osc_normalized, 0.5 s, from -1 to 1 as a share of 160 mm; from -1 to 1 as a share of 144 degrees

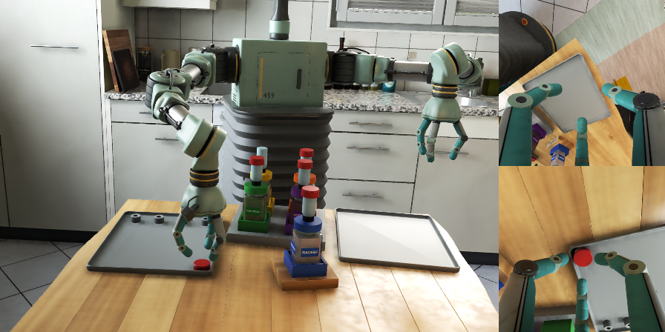R 622 -290 53, 0 0 -100, -82 -57 0, 47, tips 0 -31 146, 27 15 146, -27 16 147. L 441 333 210, 0 0 -100, 27 96 0, 69, tips 0 43 147, 37 -21 146, -37 -21 146. Base. Camera 1587 -380 525, -94 18 -28, 18 98 4

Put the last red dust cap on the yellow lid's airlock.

[-0.006, -0.002, -0.064, 0.000, 0.000, 0.000, 0.35, 0.000, 0.000, 0.000, 0.000, 0.000, 0.000, 0.000, 0.000, 0.000, 0.000, 0.000, 0.000, 0.000, 0.000, 0.000, 0.01, 0.000, 0.000, 0.000, 0.000, 0.000, 0.000, 0.000, 0.000, 0.000, 0.000, 0.000, 0.000]
